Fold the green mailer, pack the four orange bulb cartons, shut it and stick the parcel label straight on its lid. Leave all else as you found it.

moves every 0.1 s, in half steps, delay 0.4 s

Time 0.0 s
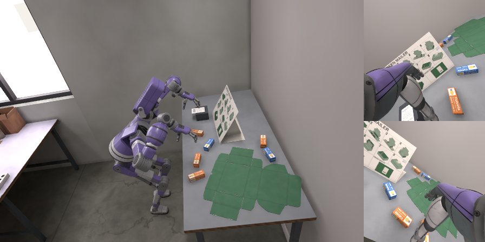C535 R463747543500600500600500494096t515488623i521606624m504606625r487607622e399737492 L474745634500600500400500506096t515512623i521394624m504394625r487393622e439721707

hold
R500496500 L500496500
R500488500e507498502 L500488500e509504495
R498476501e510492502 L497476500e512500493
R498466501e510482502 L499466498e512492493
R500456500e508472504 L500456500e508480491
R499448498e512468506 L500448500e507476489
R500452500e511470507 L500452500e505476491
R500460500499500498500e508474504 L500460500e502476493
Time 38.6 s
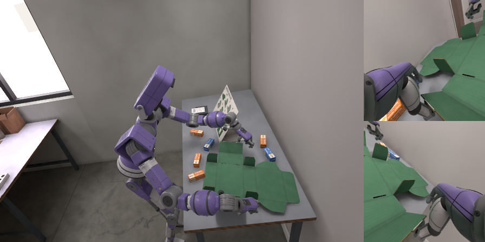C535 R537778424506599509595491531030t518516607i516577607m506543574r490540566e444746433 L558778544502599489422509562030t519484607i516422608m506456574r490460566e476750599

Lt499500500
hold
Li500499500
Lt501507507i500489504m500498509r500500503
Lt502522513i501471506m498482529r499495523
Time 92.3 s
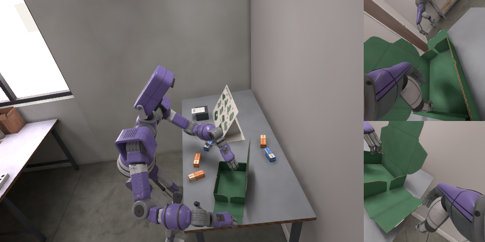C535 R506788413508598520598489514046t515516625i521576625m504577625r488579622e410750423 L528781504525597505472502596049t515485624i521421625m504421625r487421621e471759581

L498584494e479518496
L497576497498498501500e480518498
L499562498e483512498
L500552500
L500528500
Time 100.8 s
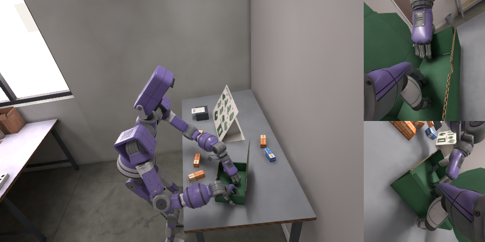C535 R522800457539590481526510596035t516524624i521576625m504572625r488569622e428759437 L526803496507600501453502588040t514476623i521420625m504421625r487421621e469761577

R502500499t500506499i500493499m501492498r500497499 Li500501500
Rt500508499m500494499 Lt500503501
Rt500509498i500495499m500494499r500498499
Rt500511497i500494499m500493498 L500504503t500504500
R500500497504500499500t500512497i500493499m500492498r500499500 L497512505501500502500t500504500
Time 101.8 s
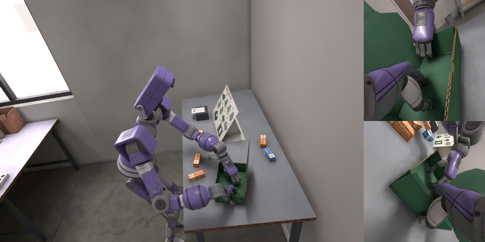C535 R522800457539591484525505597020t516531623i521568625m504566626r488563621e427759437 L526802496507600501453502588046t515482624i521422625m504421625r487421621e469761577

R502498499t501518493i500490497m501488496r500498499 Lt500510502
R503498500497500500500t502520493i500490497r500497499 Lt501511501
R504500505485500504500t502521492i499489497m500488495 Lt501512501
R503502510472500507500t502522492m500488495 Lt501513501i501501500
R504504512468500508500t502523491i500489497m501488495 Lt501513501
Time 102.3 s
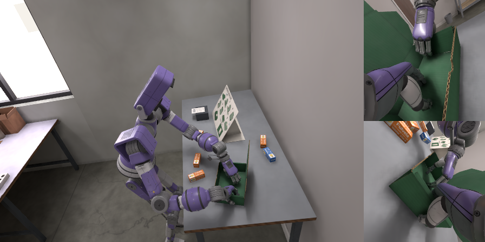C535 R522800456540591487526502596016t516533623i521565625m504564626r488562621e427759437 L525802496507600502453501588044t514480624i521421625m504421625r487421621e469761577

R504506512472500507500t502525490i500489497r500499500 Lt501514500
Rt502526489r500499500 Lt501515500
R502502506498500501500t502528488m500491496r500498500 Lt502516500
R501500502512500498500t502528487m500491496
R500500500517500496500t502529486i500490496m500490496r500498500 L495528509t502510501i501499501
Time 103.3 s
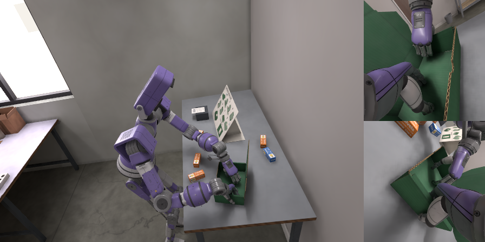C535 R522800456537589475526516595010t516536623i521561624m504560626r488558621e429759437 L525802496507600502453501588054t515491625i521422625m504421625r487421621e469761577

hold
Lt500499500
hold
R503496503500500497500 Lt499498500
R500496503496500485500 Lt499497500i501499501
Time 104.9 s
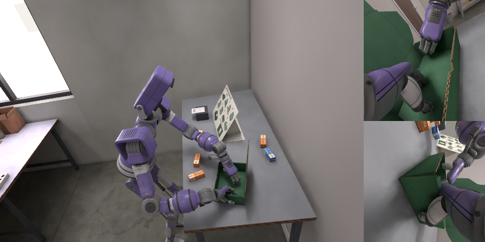C535 R522800456566572479526505596006t518537623i520559624m503558626r488557621e414763438 L525802497506600503453501588053t515488624i521420625m504421625r487421621e469761577

R500540503 Lt499491500
Lt500491500i501504501
Rm502490495r500497499
Lt500490500i502505500
hold
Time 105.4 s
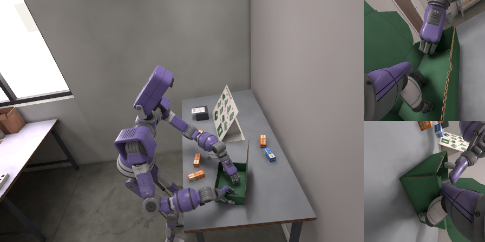C535 R522800456565572475527508596003t517538622i522556623m503556625r488556621e415763438 L525802497507600502453501588052t515487624i520419626m504421625r487421621e469761577

Lt500489499i502506499
Rt502527487i498490495m500491495
R498540501t502523490i499492496m500492496r500498500 Li501506500
R498544501t501521491i499493497m500493496 Li501506500
R498546501t501519493i500494498m501493497 Lt501489499i501507500
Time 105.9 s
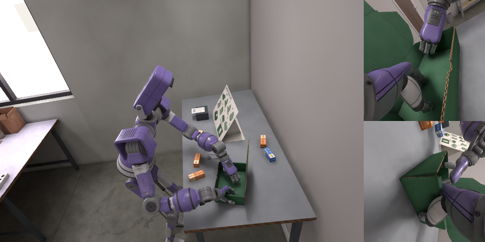C535 R522800456565572475527508596004t517537622i522556623m504556625r488555621e414763439 L525802497507600503453501588051t515487625i521419626m504421625r487421621e469761577

R498546501t501518493i500495498m501494497 Lt501490499
R500546500t502517493i500496498
Rt502517494 Lt501494500
Rt502516494i499497499
Lt501496500
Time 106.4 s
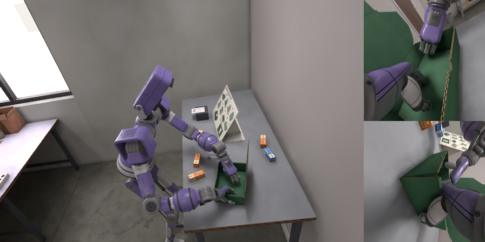C535 R522801456565572475527509596005t515536623i521556623m504556625r487555621e415764439 L525802497507600502453501588046t514482624i522421625m504421625r487421621e469761577

Lt501497500i500507500
Rt502516495m500495498 Lt501498500
Lt501499500
Rt502515495
Lt502500501
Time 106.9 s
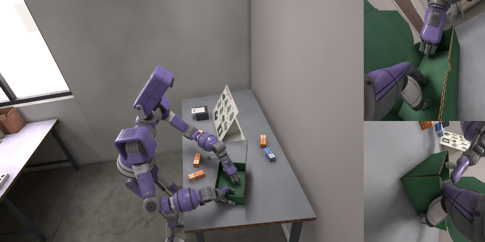C535 R522801456565572475527509596005t515536623i520556623m504555625r487555621e415764439 L525802497507600502453501588045t514481624i522421625m504421625r487421621e469761577

Lt502500501
Lt502501501
R499530498502496493500t501508498i500499500m500498499r500499500e486508511
R499512496506496492500t500499500i500499500m500499500r500499500 Lt502502500
R501490494508496491500i500501500m500501500r500501500 Lt502503500i500505499
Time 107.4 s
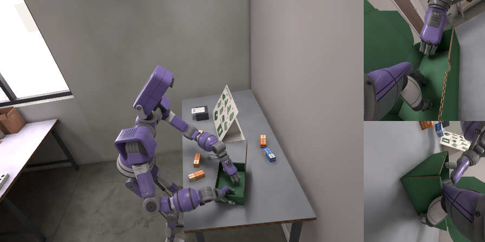C535 R522801456565572475527509596005t515536623i520556623m504555625r487555621e415764439 L525802497507600502453501588045t514482624i521422626m504421625r487421621e469761577

R501468494t500499500i500502500m500502500r500502500
R501440494505500496500t500499500i500503500m500502500r500503500 Lt502502501i499503500
R499420493504508505500t500497500i500503500m500502499r500502499
R501420489506516513500t500491501i500511501m500513500r500511500 Li499502500
R501438486509522521500t500486501i500520501m500520499r500517500 Lt503503501
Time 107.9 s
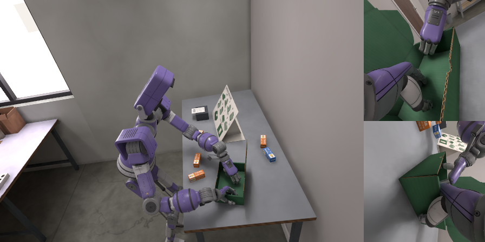C535 R522798456567571478527504596009t515534623i520558623m504558626r487557622e414763438 L525802496506600502453501588047t515484624i522423625m504421625r487421621e469761577

R501456479511526527500t500485501i501522501m500516500r500519500e533492496 Li499501500
R500466469511528527500t500489500i501511501m500509500
R497470456513530526500i501501501 Lt503504500
R492474439513530523500i500496500 Li500500501
R490474428515530524500
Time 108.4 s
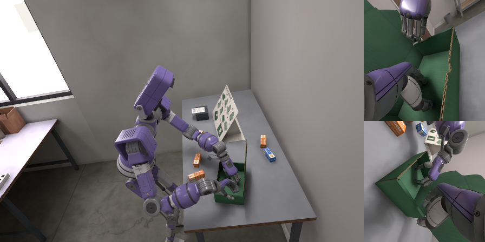C535 R521780452554580474540503592042t515521624i520578625m504577625r487574621e419759434 L525802496506600503453500589046t514484625i521423625m504421625r487421621e469761576

R491476425516528523500 Lt504504500i500499500
R493476425516530523500 Lt504504501i500498500
R498478427516530523500 Lt504505501
R520478440516530523500 Li499498500
R556480457519528520500 Li499498501
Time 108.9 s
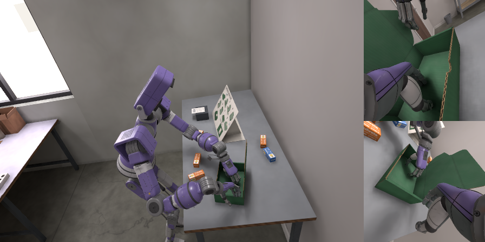C535 R518773437528593475562502579049t515515624i521578625m504579626r487580621e425754429 L525802496507600502454501589047t515484624i521424625m504421625r487421621e469761577

R580482478521528519500 L496528508501500502500t504506501i499497501
R584482496520526518500 Lt504507501
R568488520517522515500
R545494543513518510500 Li500496500
R520502553509514505500 Lt504508501
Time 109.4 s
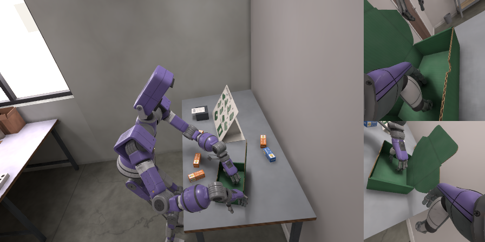C535 R526767424505599487579504561049t515515624i521578625m504579626r487580621e440744428 L525802496507600502454501589046t515484624i521423625m504421625r487421621e469761577

R497502544503514500500 Li500495500
R470504532500516500500
R442504527500518500500e443548497 Lt503509501i500496501
R427504528502520499500
R428504532502524499500 Lt503510501i500495501
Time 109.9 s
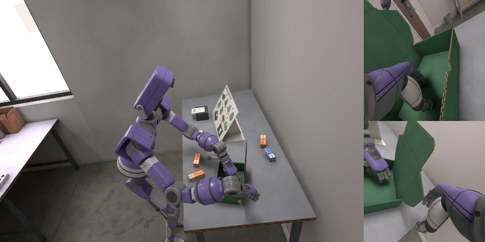C535 R534765433496600498588505548049t515515624i521578625m504579626r487580621e450742433 L525802497507600503454501589046t515483624i521422625m504421625r487421621e469761577

R445504540502528496500
R462504549503528495500 Lt503510500
R481504549504524492500 Lt503510500i500494500
R496504542504520489500 Lt503511500i500493500
R505504535503516487500i502499500 L496528508
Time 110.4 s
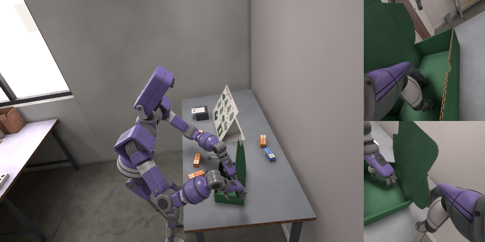C535 R518766441498600499596503529050t515515624i520580625m504579626r487580621e434753433 L525802496507600503454501589047t515484625i521423625m504421625r487421621e469761577

R509506534501512486500 Li500493501
R513506535500512484500
R516506536502512483500i502501501 Lt503511501i500492501
R516506536502512483500
R516506536499510483500i502502500
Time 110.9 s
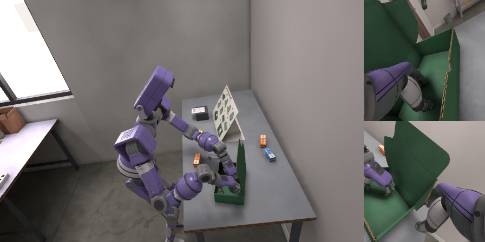C535 R516766450508600501599492510048t515515624i521577625m504579626r487580621e428761439 L525802496507600503454501589047t515484624i521423625m504421625r487421621e469761577

R521508532497512484500 Li500493500
R527508527497512484500 Lt501505500
R532510523499510483500i500502500 Lt500504500
R533510522498510481500 Lt500503500
R540510521498512481500 Lt500502500
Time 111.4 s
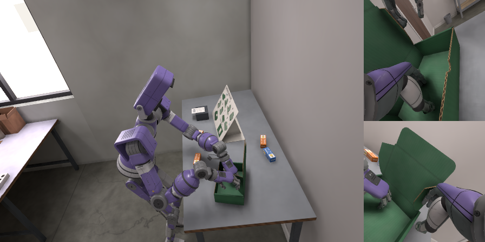C535 R520767458523597500597477497048t515515624i522578625m504579626r487580621e424766447 L525802497506600503454501589054t517490625i521421626m504421625r487421621e469761577

R550510521496516480500i500502500 Lt499501500
R558510514496514483500 Lt499501500
R556508506497506487500i500503500 Lt499500500i501495500
R544504500 Lt499499500
R524502498i500501500 Lt498499501i501496501
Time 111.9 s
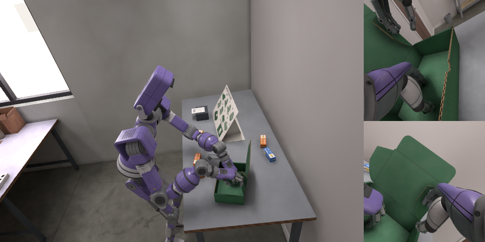C535 R529769463538592495591462486048t515515624i521578625m504578625r487580621e425771458 L525802497506600503454501589053t517489624i520420625m504421625r487421621e469761577

Lt498498501
Rm500503500 Li501497501
R491504502500498503500 Lt497497500
R468502505501498507500m500504500
R448500506502496512500 Lt497496499
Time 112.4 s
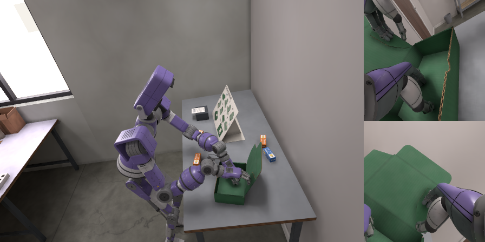C535 R537769464543590493588456484047t515515624i521578625m504577625r487580621e429770461 L525802497506600503453501588053t516488625i521420626m504421625r487421621e469761577

R443500505501494514500i500499500 Li501498500
R431500504502490519500 Lt496495499
R414498505502486524500m501500500 Lt496494500
R421496505502486524500m500498500 Lt496493500
R458498503 Li502499501
R490502500 Lt496492500i502500501
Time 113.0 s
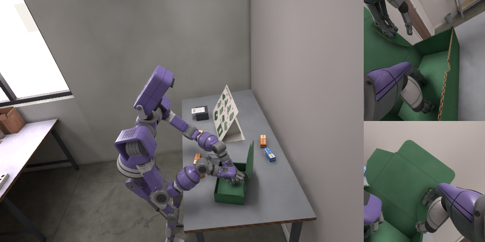C535 R526768466538593495592462486050t515515624i521579625m504581625r487580621e422771458 L525802497506600502453501588053t516488624i521419625m504421625r487421621e469761577

hold
Lt496492500
Li501500500
Lt498495500
R505504496 Lt499496500i501501500
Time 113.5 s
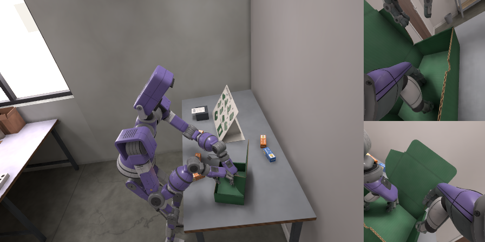C535 R513768467527596498596473493049t515515624i521579625m504579625r487580621e418771454 L525802497506600502453501588051t515486624i521420626m504421625r487421621e469761577

Lt501497500
hold
Lt502498500
Lt503499500i500502500
R503504500501498502500 L497524505t503501500i500500501m500498500r500498500
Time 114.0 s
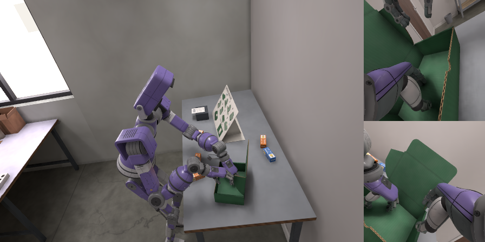C535 R513768466526596498596474493049t515515624i521579625m504578625r487580621e418771454 L525802497507600502453501588047t512483624i521420625m504421625r487421621e469761577

R505506509498490504500 L497504505t504502500
R509506521496482508500 L497478505t504503501i500499501r500498500
R509508534496472511500m500501501 L497434503t502503500
R510510541496466514500m500501500 L500396503t500503500i500500499
R511518542494464515500r501500501 L501390517502502499500
R515524544494462515500 L506402536503506497500t499501500
R521536545493462513500 L514434568505508496500
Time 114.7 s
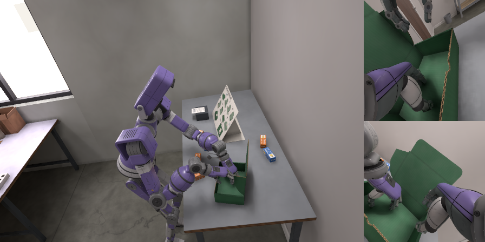C535 R514769470522598499597478505049t515515624i521579625m504579625r487579621e421770452 L525797498506600503454500589051t516486625i521419626m504420625r487419621e470760578

R524544545492464512500m500499500 L523468598506510495500
R527550545492464512500 L527486612508510494500
R524554542492466512500 L528488611508510494500
R517574530494474508500 L539486608508510494500
R510590518497484505500 L551486600506512492500
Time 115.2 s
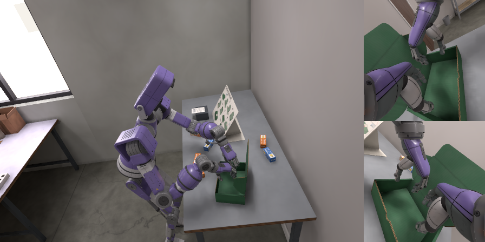C535 R518777481510599498592492537049t515515624i521579625m504579625r488580622e431766450 L527776511510599506458499591053t515487624i521419625m504420625r487419621e476754588

R503588507 L558484584506510492500
R501574502500498500500e480514516 L560484567506508492500
R500562500 L554486551505508493500
R500548500 L540490537503506495500
R498528501 L521496519
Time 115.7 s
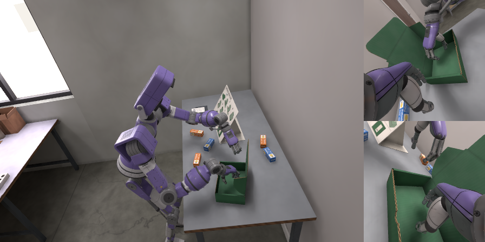C535 R522795488503600494584500555049t515515624i521579625m504578625r488580622e434766453 L539772537517598510467496594053t515487624i521419625m504420625r487419621e476748605

R496522498 L507502505
hold
Rt501501501i500502501
Ri500503501
hold
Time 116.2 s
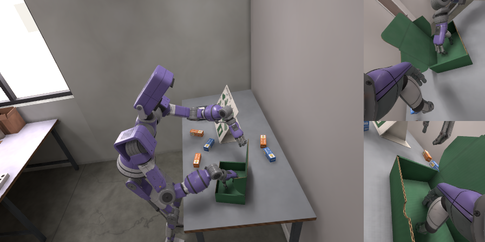C535 R523802488505600495584499555049t514514624i521577625m504578625r488580622e432767455 L547770545522597512470495595053t515487624i521419625m504420625r487419621e478743607

L504500499
Rt502501500i500504500 L506502498
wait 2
Ri500504501
Rt502502501i501505501
L507498499500498503500
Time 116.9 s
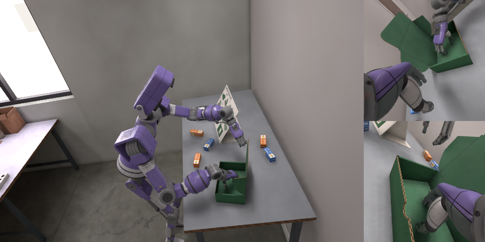C535 R523802488504600495584499555049t514514624i521577625m504578625r488580622e432767455 L547770545522597512470495595053t515487624i521419625m504420625r487419621e478744606

L516496500499492506500
L536492494496484511500
Rt502501500i500505501 L561488484493478516500
L574484471491476520500
Ri500506501 L568486460489476522500
L546490452491480518500
L517496445493484513500
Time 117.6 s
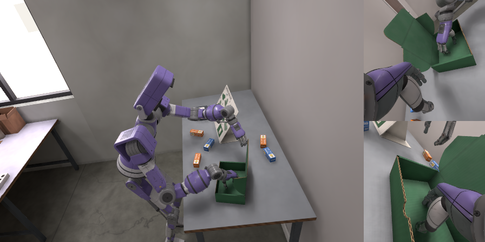C535 R523802488504600494584499555048t515515625i521578625m504578625r488580622e432767455 L552769544515598511463495593053t515487624i521419625m504420625r487419621e483741601

Ri500507500 L494500451496486508500
L479502468498488504500
Ri500507500 L460502486500486500500
L437504505500482500500
Rt503501500 L424502511499478498500
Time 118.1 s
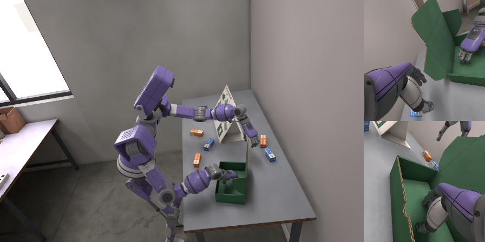C535 R523802488505600495583499555048t515515624i521578626m504578625r488580622e432767455 L562766533498600505448495585053t515487624i521419625m504420625r487419621e491734586

L424502505499474498500
L433504490496472498500
Rt503501501i500508501 L446504475495472497500i500501500
L459504466492476494500i500502500
L475504463491482492500
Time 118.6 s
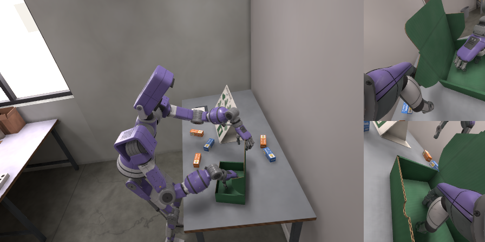C535 R523802488505600495583499555048t515515624i521578625m504578625r488580622e432767455 L548766531498600504435496576054t515487624i521418625m504420625r487419621e482745595

L488504466491486489500i502502500
Ri500508500 L492504465491488489500
L495506463493488488500
L496506460491488486500i502498500
L496506457492488484500
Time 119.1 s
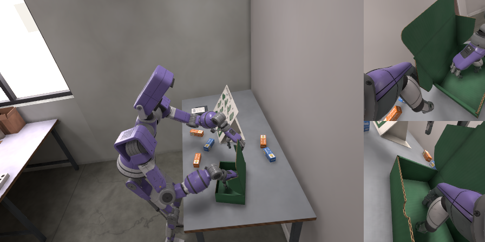C535 R523802488505600495583499555049t515515625i521579626m504578625r488580622e432767455 L537767526503600498420504559053t515487624i520420625m504420625r487419621e475752595

Rt503501500i500505500 L496506457492490484500
L501508460495490484500i502498500
Ri500503500 L509508464495488484500
L518508465495488484500
Ri501502500 L518508465493490485500i501497500
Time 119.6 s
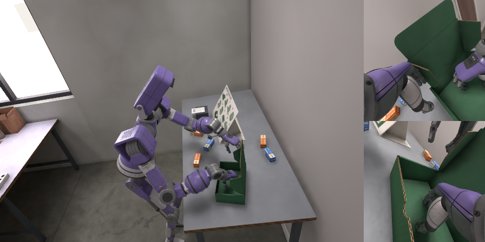C535 R523802488504600494583499555050t515515625i521581625m504578625r488580622e432767455 L536768518516598491414518547053t515487624i521420625m504420625r487419621e470758590

Ri501502501 L524510463495488484500
Ri501501501 L534510459494484479500i501497501e498506463
L544508462495486481500e514492473
Rt503501500i501500500 L547506469496494488500e525482483
L539504481498500494500i499498500m500498501e521484488
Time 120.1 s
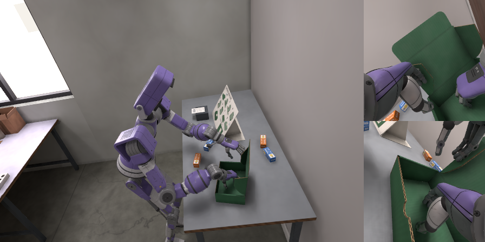C535 R523802488504600494583499555050t515515624i521582625m504578625r488580622e432767455 L539769509530594487413533536053t515487624i522420625m504420625r487419621e467762582

Ri500499500 L522504492m500497501e511494494
Le503498497
Li500494500
Ri500498500 L493500503501500502500i500493500
L469500512503502507500m500498500
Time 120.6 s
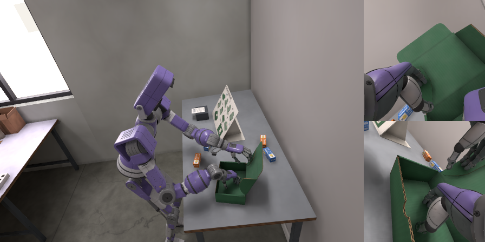C535 R523802488505600495584499555051t515514624i521581625m504578625r488580622e432767455 L548770502541590486415544528051t515487624i522422626m504420625r487419621e470760578

Rt504502501i500498501 L451500519504504512500i500494500
Ri500497501 L445500524506506513500i500496499e479514522
L436498529505508516500i500498499e480514526
Rt504503500 L419496537509514524500i500499500m500501500e485508538
L427496534510514522500i500501500e492500538
